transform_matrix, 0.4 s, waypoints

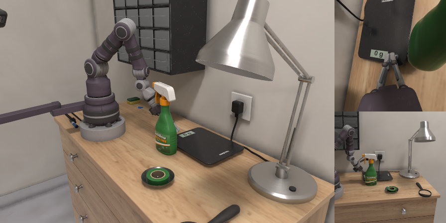R 237 165 771, 53 33 -78, 37 -92 -14, 0. Camera 897 -348 1142, -76 55 -34, 59 80 -2
matrix: 0.762 0.372 0.530 0.237 0.218 -0.918 0.331 0.165 0.610 -0.137 -0.781 0.771; gripper: 0.000

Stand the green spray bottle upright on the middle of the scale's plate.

matrix: 0.790 0.397 0.468 0.225 0.244 -0.903 0.354 0.170 0.563 -0.165 -0.810 0.790
